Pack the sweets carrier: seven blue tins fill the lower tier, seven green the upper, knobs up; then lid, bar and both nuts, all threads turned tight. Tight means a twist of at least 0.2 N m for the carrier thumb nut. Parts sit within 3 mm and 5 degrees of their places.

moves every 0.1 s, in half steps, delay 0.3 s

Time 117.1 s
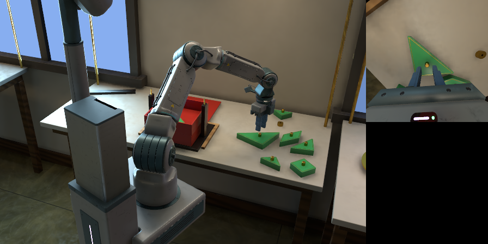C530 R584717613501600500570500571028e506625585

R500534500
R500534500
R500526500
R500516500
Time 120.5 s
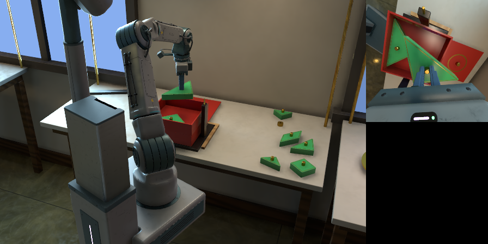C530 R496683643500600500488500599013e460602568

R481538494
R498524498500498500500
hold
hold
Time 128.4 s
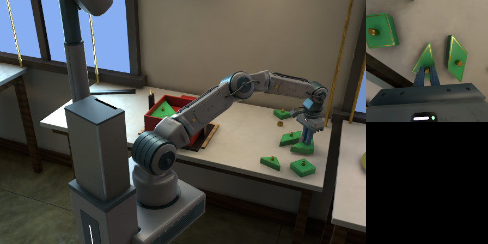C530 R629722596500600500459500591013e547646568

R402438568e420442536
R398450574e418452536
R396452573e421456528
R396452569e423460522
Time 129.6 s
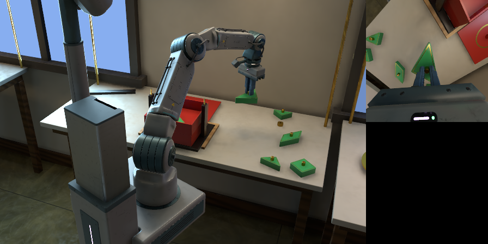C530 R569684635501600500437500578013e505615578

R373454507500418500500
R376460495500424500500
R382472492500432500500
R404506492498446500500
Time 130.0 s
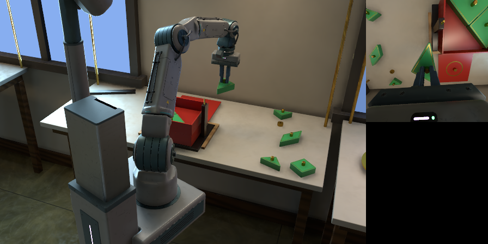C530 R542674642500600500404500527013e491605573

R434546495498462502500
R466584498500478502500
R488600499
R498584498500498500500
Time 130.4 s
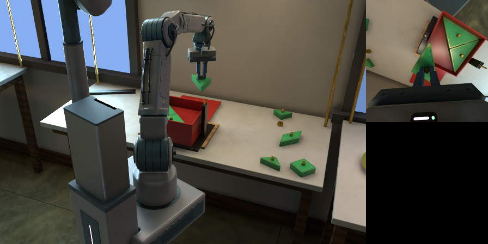C530 R519672641501600500402501480013e481596563

R502554500
R500524500
hold
hold
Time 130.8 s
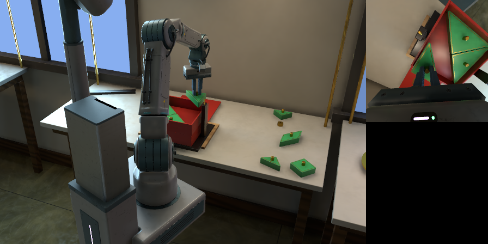C530 R517691640500600499404500474013e481599567

hold
R502504500e494504503
R502510500
R502522500
R502532498
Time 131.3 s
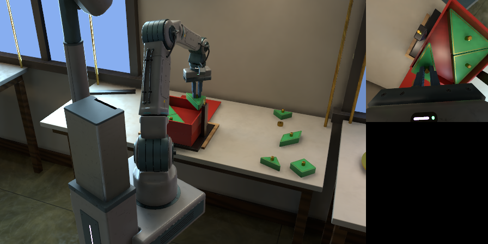C530 R516692640500600500403500474013e481599568

R500534498
R500528500
R502526500
R502526502
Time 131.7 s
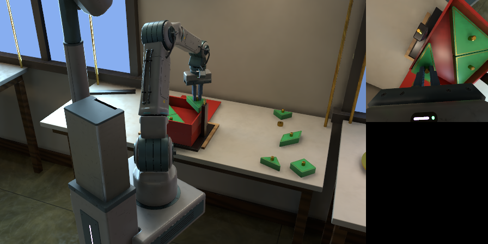C530 R517697640500600499403500474013e480601569

R500524502
R502520500
R502514500
R502510500
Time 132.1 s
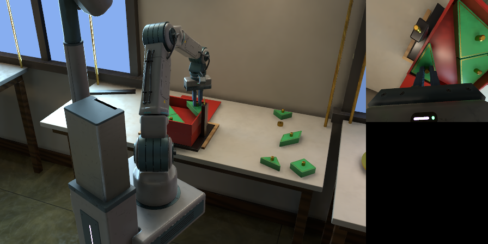C530 R517703640500600499403500474013e481603572

R500504498
hold
hold
hold
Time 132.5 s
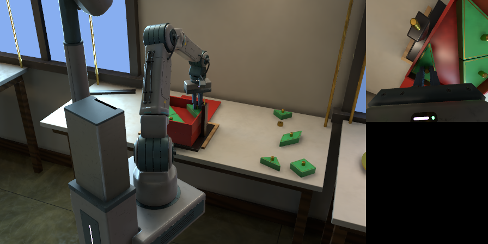C530 R517707641500600500403500474013e481604573

R500500500500500500515
hold
hold
hold
hold
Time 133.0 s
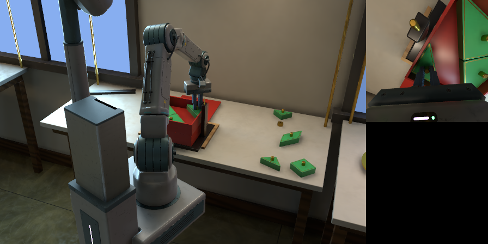C530 R517707640500600500403500474017e481604573

hold
R502476500
R506448499
R527428491
R554424486
R589444477500502500500e532492487
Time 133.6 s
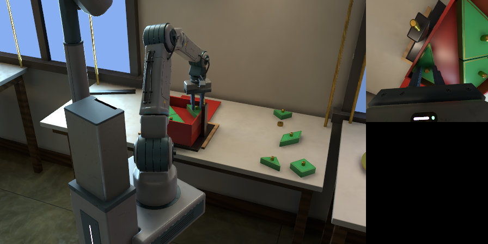C530 R517705641500600499403500474028e481604572

R614470472e544504501
R626498469500502500500e557516510
R630516468500502500500e565524515
R630524468500502500500
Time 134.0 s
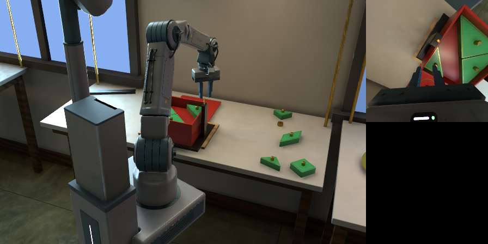C530 R529691637500600500403500474028e485600568

R630526469500502500500
R630526468
R628528467500504498500
R628528467
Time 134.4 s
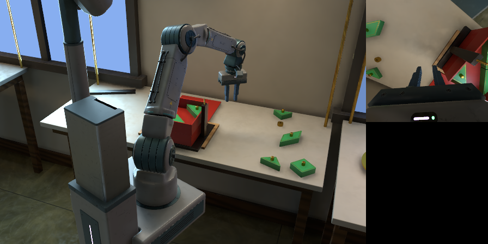C530 R556692630500600499403500476028e499605570

R628528469
R628532469502502500500e588572501
R624540469e589582497
R612552472e585590493
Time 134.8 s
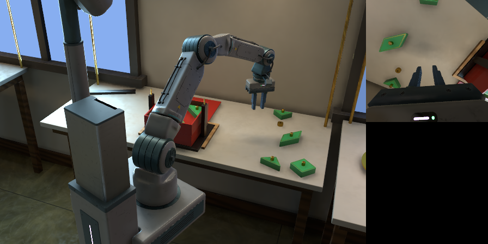C530 R584698623500600499403500478028e517615572

R593560476500502498500
R556556486
R521544496
R504522502
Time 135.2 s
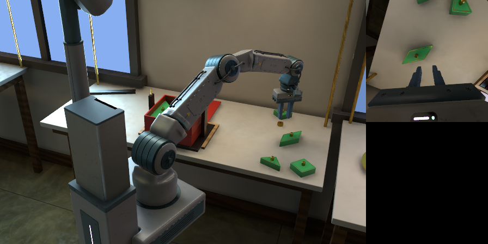C530 R611707616500600500402500479028e536633571

R500508502
hold
hold
hold
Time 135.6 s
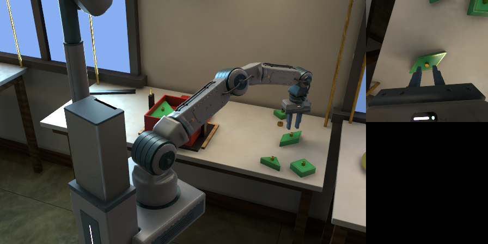C530 R618717614500600499402500479028e543642571

hold
R500512500
R500526500
R500536500
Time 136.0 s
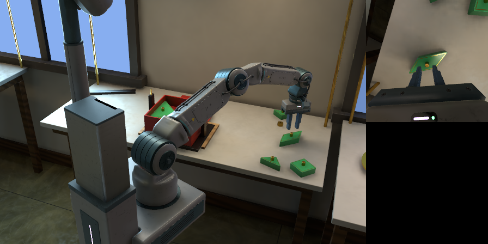C530 R618717614501600499402500479028e543642571

R500534498
R500526498
R500516500
hold
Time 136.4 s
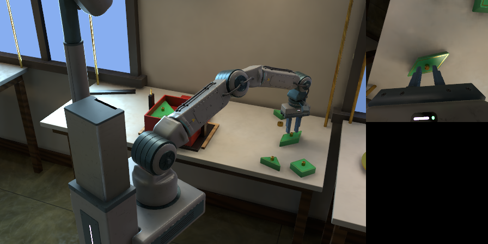C530 R618722614501600499402500479028e543644571

hold
hold
R500500500502500500472
hold
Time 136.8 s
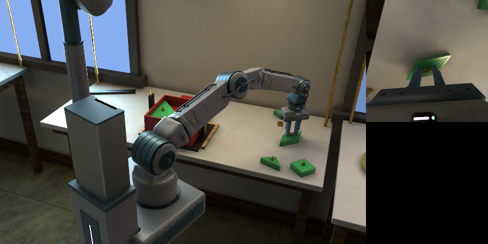C530 R618725614501600499402500479028e543646572

R500500498500500500500
hold
R500498500
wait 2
R500500500
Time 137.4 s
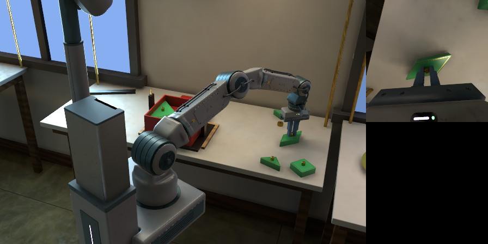C530 R618725614501600500402501479013e543645571

hold
R498488500
R494466499
R472444501500496500500
R436430501500490500500
R405424502500484500500
R389426502500480500500
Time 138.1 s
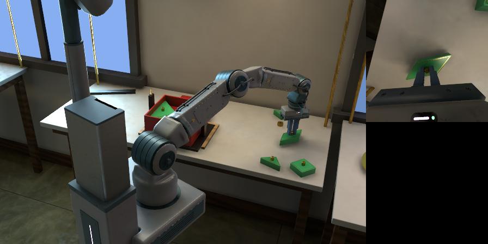C530 R618722614501600500402501479013e543643571

R385430502498476502500
R383432502498474502500e412416481
R383432504498472502500
R383432504498470502500
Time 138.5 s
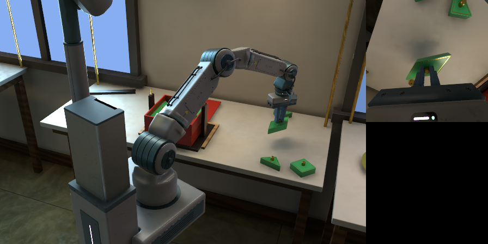C530 R600707615501600501405501469013e528621570

R385430502500470502500
R383430502500470500500
R383432504498468500500
R383432504498468502500
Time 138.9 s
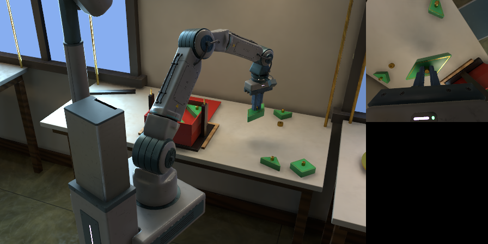C530 R574692616501600500414501450013e509604564

R385432504500470502500
R383430504500472502500
R385432504500474500500
R387436504498476500500
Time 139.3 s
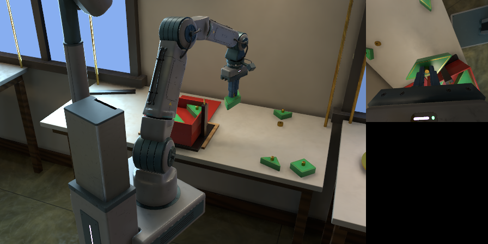C530 R549678617501600500427500431013e495592552

R395454503498480502500
R413486503500486502500
R441534502500490500500
R470582501500494500500
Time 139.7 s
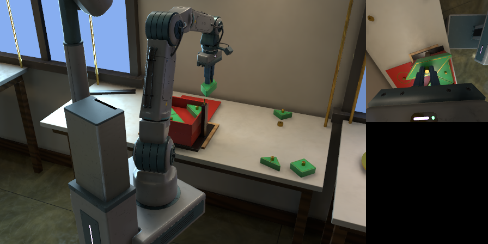C530 R524663618500600500442500418013e486585541

R490610501e494510534
R500616500
R498598500
R500568500
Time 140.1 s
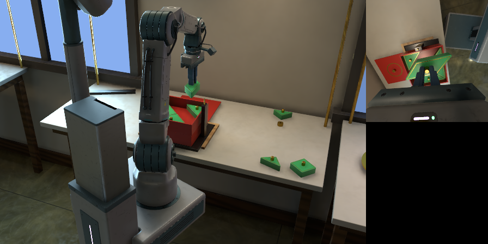C530 R510670618500600500450500414013e483585539

R500536498
R500514498
R500502500500498500500
hold
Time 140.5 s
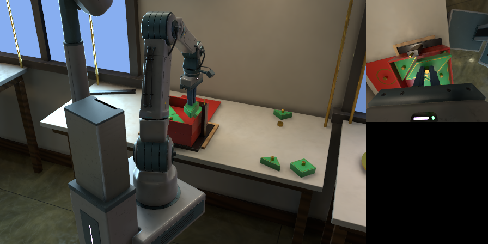C530 R510690618500600500450500414013e483588547

hold
R500504500
R502512500
R502524500
